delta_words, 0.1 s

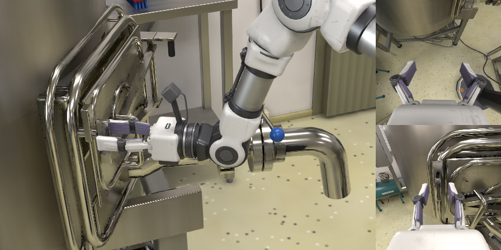R -171 567 927, -98 0 20, 20 0 98, 44. L -260 495 325, -21 64 74, 97 5 23, 96. Camera 1687, -3 51 86, 100 5 0

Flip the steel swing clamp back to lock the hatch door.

R right 1 up 1 close 40 L right 0
